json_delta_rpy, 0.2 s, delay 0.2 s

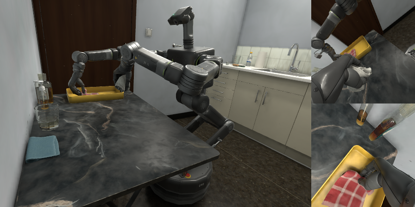R 687 -226 780, -46 0 -89, 89 1 -46, 1, tips 16 36 125, 21 52 126, 4 52 126, -13 49 122, -28 51 109. L 501 39 877, 0 0 -100, -1 100 0, 11, tips 15 -32 124, 21 -58 126, 4 -57 126, -12 -52 122, -28 -53 109. Base. Camera 805 872 1103, -49 -81 -33, -87 49 8

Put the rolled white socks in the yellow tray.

{"right": {"position": {"x": 1.5, "y": -0.1, "z": 1.3}, "grip": 0.24, "index": {"index_x": 0.1, "index_y": 1.3, "index_z": -0.3}, "middle": {"middle_x": 0.2, "middle_y": 1.6, "middle_z": -0.1}, "ring": {"ring_x": 0.0, "ring_y": 3.5, "ring_z": -1.0}, "little": {"little_x": 0.4, "little_y": 1.2, "little_z": 0.0}}, "left": {"grip": 0.09}}
